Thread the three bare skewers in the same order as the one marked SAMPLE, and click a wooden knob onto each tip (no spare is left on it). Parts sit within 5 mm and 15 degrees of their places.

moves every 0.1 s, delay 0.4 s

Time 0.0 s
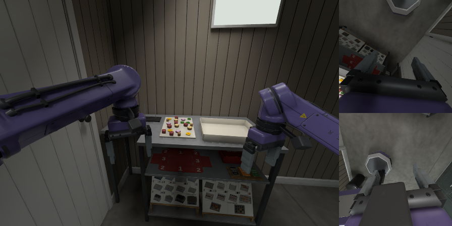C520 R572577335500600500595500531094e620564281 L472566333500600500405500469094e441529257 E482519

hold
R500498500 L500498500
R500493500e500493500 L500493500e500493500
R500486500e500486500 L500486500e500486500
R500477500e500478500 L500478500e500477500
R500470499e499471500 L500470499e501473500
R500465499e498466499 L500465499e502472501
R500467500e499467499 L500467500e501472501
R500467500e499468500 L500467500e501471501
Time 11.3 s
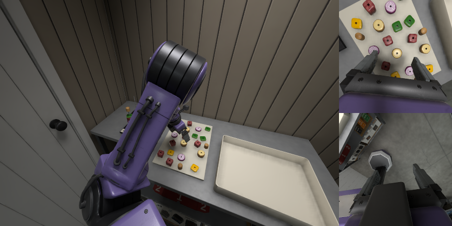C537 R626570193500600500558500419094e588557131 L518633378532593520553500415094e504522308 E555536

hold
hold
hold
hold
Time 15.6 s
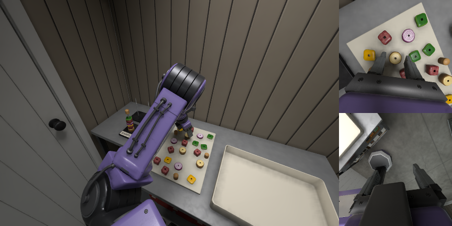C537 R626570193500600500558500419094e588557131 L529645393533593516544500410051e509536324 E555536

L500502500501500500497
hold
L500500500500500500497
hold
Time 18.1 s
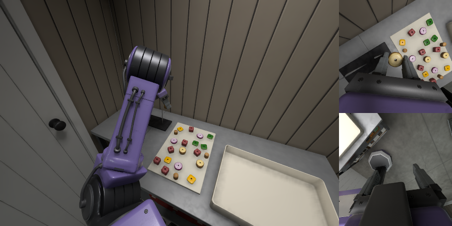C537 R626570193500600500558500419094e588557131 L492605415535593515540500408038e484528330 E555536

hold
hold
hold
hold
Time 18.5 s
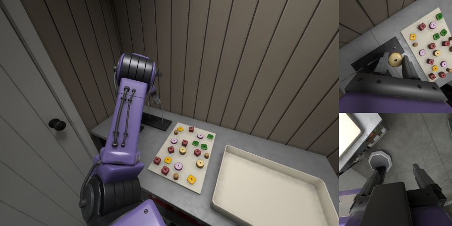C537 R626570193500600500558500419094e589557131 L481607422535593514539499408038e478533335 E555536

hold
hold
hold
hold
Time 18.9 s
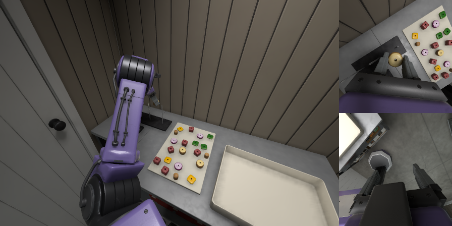C537 R626570193500600500558500419094e588557131 L480608422535593515539500408038e478533336 E555536

L507499502
L515499505
L523499507
L525500508
L521501506
L514503504
L507504502
L503506501
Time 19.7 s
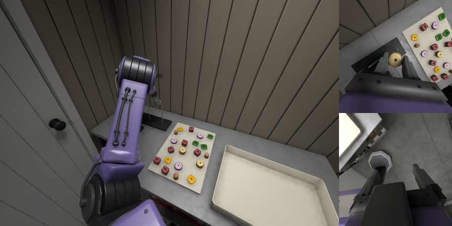C537 R626570193500600500558500419094e588557131 L485608424535593515539500408038e480534337 E555536

L501510500
L500516500
L500529500
L499544500e505516510
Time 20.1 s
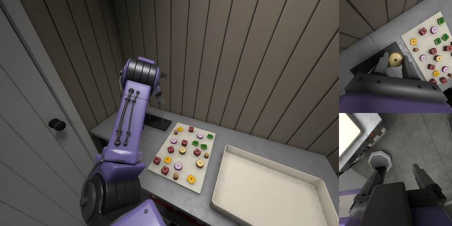C537 R626570193500600500558500419094e588557131 L488609425535593515539500408038e481535337 E555536

L499559500
L499569500
L500574500
L499575500
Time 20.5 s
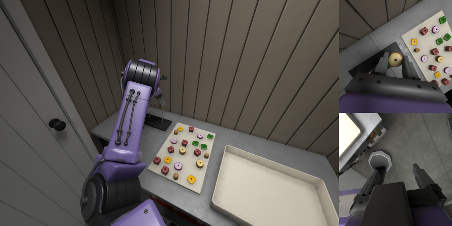C537 R626570193500600500558500419094e588557131 L489616425535593515539500408038e482538339 E555536

L499562499
L499545499
L500525499
L500511499500500500513
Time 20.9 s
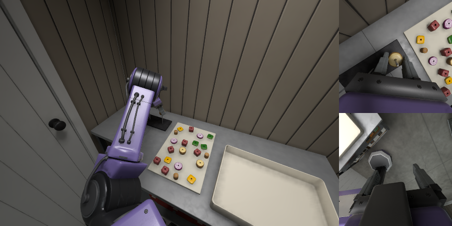C537 R626570193500600500558500419094e588557131 L489634425535593514539500408038e482547345 E555536

hold
L500500500
hold
hold
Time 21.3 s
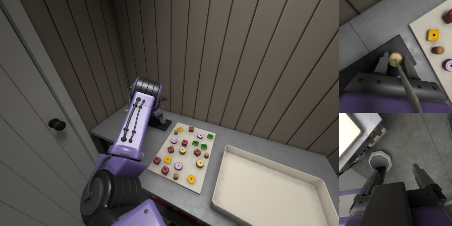C537 R626570193500600500558500419094e588557131 L489649425535593514539500408039e482553347 E555536

hold
L496490498e503494497
L490481495
L480475485501502501500
L474475473501504500500
L486481460500509500500
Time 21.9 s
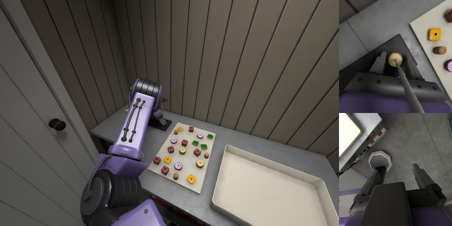C537 R626570193500600500558500419094e588557131 L489649425535593514539500408051e482553347 E555536

L509486452500515500500
L537491447500522500500e518470475
L558493444500528501500
L570494441499532501500
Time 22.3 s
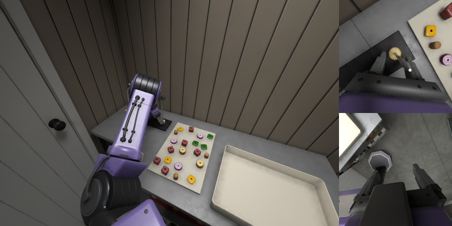C537 R626570193500600500558500419094e588557131 L483642421535593514537501407051e480544343 E555536

L573494438499535501500
L571495434499536500500
L567495430499537500500e527481469
L563495426499537500500e526481466
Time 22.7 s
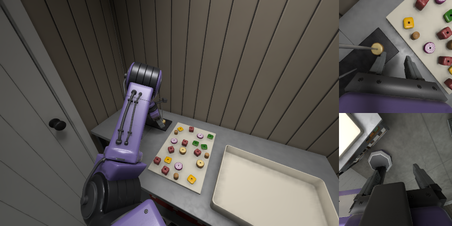C537 R626570193500600500558500419094e589557131 L493639405537593507516501401051e486535336 E555536

L558494422499536500500e525482464
L553495418499535500500e522482461
L548495417499533500500e519483460
L542496422499528500500e516485462
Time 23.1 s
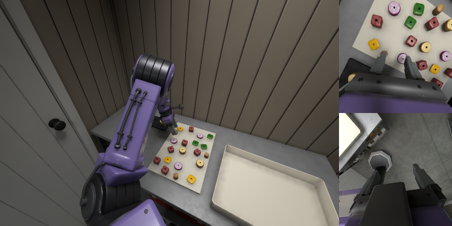C537 R626570193500600500558500419094e589557131 L514637386537593493480501402051e494529327 E555536

L536498431499523500500e513488466
L528506447499515500500e512494477
L520514463
L512521479
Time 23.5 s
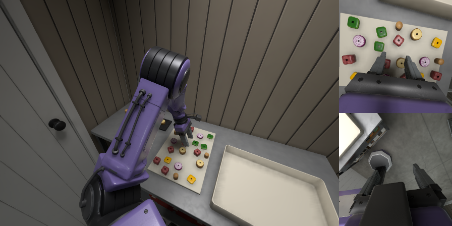C537 R626570193500600500558500419094e588557131 L532636360531593480444501417051e501524315 E555536

L506524490
L502519496
L501512499
hold
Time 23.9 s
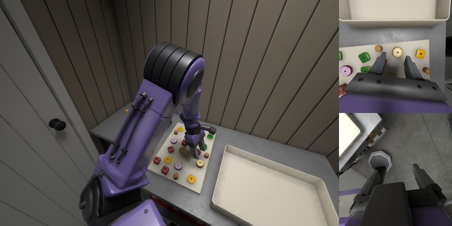C537 R626570193500600500558500419094e588557131 L539638346528593476434500425051e504523310 E555536

hold
hold
hold
L499506500
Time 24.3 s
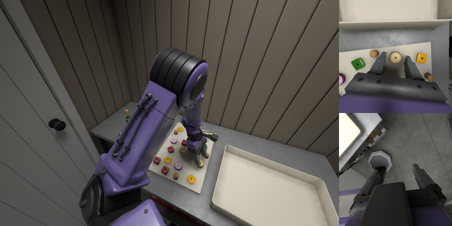C537 R626570193500600500558500419094e588557131 L540643345528593475433500425051e506525312 E555536

L499513500
L499518499
L499520500500500500497
L500517500
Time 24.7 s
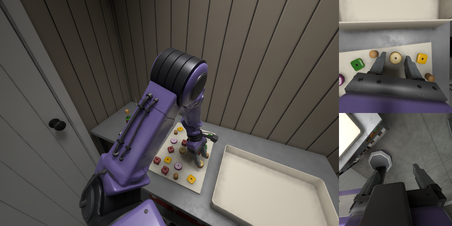C537 R626570193500600500558500419094e588557131 L540644345528593475433500425051e506525312 E555536

L499512500500500500497
L500507500
L500503500501500500497
hold
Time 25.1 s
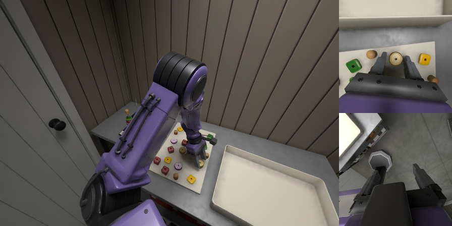C537 R626570193500600500558500419094e588557131 L540649345528593475433500425048e507528316 E555536

L500500500500500500497
hold
L500500500500500500497
hold
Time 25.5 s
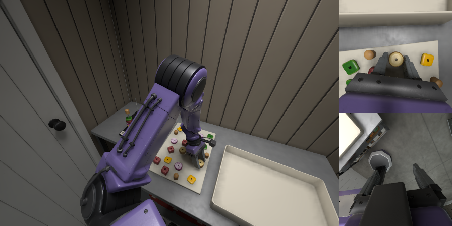C537 R626570193500600500558500419094e588557131 L540651345528593475433500425042e507529317 E555536

hold
hold
L500488500
L499474501500499500500e495486484
L494453507500496500500e487476474
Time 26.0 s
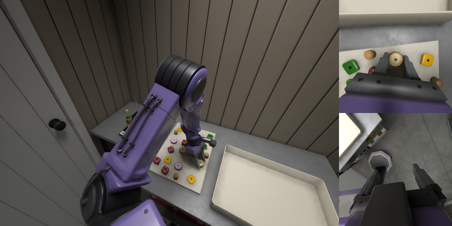C537 R626570193500600500558500419094e588557131 L540651345528593475433500425039e507529317 E555536

L487438515500492500500e480471468
L479429527500486500500e474471470
L472427537500481500500e471475474
L467428545499477500500e472479479
L464430549499475500500e474484484
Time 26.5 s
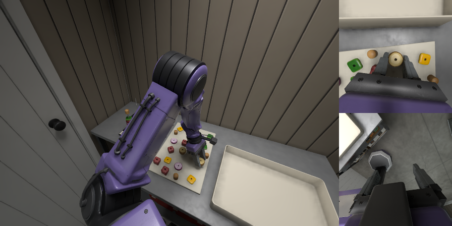C537 R626570193500600500558500419094e588557131 L539643345528593476435500424039e504523310 E555536

L462433553499474500500e477488491
L459438556500473500500
L455447561500473500500
L450457565500472500500
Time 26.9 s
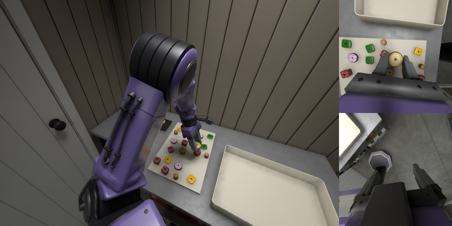C537 R626570193500600500558500419094e588557131 L530618358533593483453500412039e496516303 E555536

L446470568500472500500
L442481569500472500500e485510534
L439491569500472500500
L436497568501472500500
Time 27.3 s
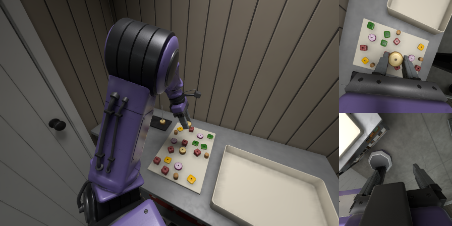C537 R626570193500600500558500419094e588557131 L519602373537593491476500403039e489514305 E555536

L434501566501472501500
L432503565501473501500
L431503564501474501500
L430503562501475500500
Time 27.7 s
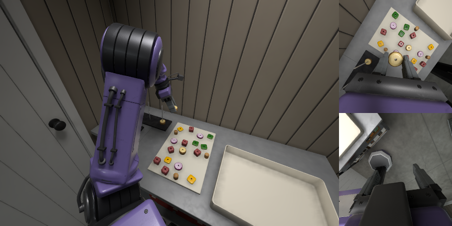C537 R626570193500600500558500419094e588557131 L499596396538593503509499400039e483518315 E555536

L434504558501477500500e472535541
L440505552501480500500
L453508541501486500500
L466511531501491500500
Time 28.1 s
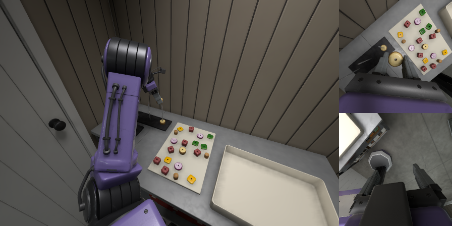C537 R626570193500600500558500419094e588557131 L479596415535593513536500407039e475525328 E555536

L478516520
L486521514
L492524508
L496524505
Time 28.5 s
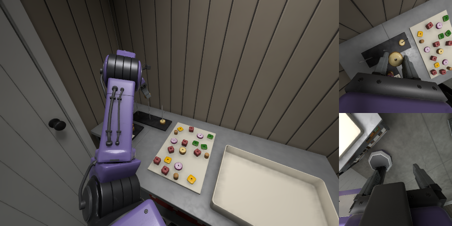C537 R626570193500600500558500419094e589557131 L463598428533593519551499414039e467535338 E555536

L499518502
hold
L500504500
hold
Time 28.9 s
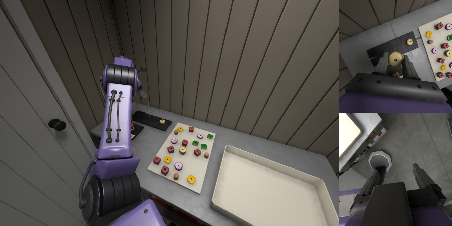C537 R626570193500600500558500419094e588557131 L459605433532593520553500415039e465541342 E555536

hold
hold
hold
hold
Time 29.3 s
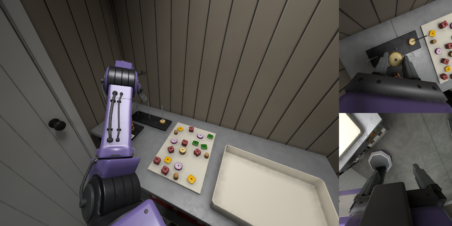C537 R626570193500600500558500419094e588557131 L458608433532593520553500415039e465541343 E555536

hold
L505500503
L511500507
L516500510
L517501511
L514502509
L509504506
L505505503
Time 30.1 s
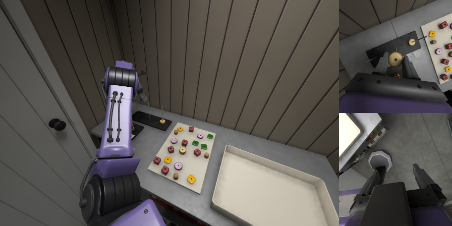C537 R626570193500600500558500419094e589557131 L460608434532593520553500415039e465543343 E555536

L502506501
L501509500
L500516500
L500529500
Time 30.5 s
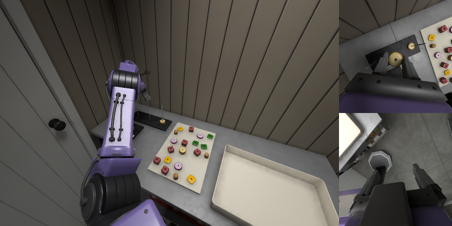C537 R626570193500600500558500419094e588557131 L464609437532593520553500415039e466545345 E555536

L500544500
L500558500e505521510
L500569500
L499575500
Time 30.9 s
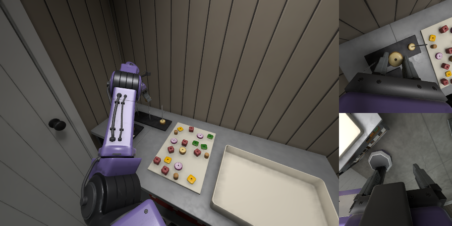C537 R626570193500600500558500419094e588557131 L464612437532593520553500415039e466546346 E555536

L499575500
L499562500
L499545499500500500497
L499525499
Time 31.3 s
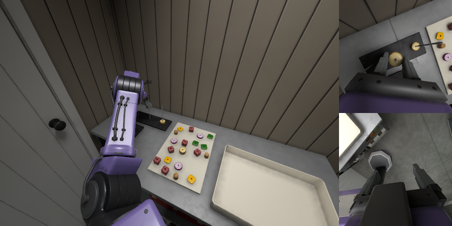C537 R626570193500600500558500419094e588557131 L465629437532593520553500415039e467554349 E555536

L499511499500500500512
L500503500
hold
hold
